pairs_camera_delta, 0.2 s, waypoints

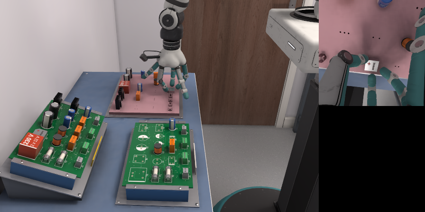R 43 -75 1094, 1 86 51, 74 -35 58, 34, tips 0 -25 147, 111 -36 131, 15 20 146, -15 20 146, -113 -37 129. Base. Camera 516, -1 -86 -51

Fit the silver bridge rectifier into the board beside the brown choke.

position x=+0 y=+8 z=+4 rotation rx=-0.2 ry=-0.3 rz=+0.2 grip=-1 thumb thumb_x=+0 thumb_y=-1 thumb_z=+0 index index_x=+2 index_y=-1 index_z=-2 middle middle_x=+0 middle_y=+0 middle_z=+0 ring ring_x=+0 ring_y=+0 ring_z=+0 little little_x=+0 little_y=+0 little_z=+0 | base forward=+0 left=+0 turn_left=+0.0
